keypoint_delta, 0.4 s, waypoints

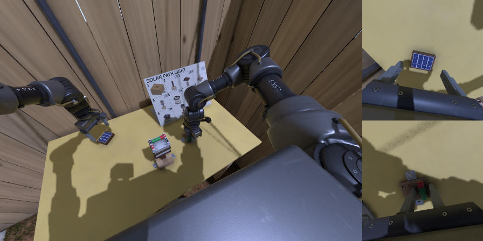R 59 609 373, 0 100 0, 49 0 -87, 34. L -442 548 377, 0 100 0, -29 0 -96, 96. Base. Camera 631, 0 77 64, 100 0 0

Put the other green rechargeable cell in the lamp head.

R500500501517500470484500528 L501499500500500501500500501 B500500501
